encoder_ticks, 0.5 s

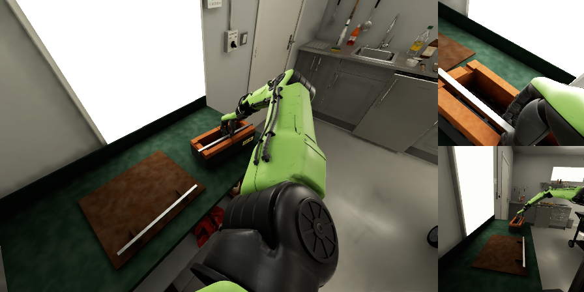R joints -55 99 55 35 114, 379 -662 132, -3 16 -99, 98 -19 -6, 18, tips 13 27 125, 22 61 127, 4 60 125, -12 54 122. Torso joints 779. Base. Head -60 45. Camera 90 -70 697, 35 -62 -70, -87 -49 0
1417,3178,2678,2450,3344,18,13,27,125,22,61,127,4,60,125,-12,54,122,779,0,0,2048,1361,2557

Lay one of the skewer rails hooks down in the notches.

1417,3177,2679,2451,3345,16,18,29,125,22,61,127,4,60,125,-12,54,122,779,0,0,2047,1361,2557
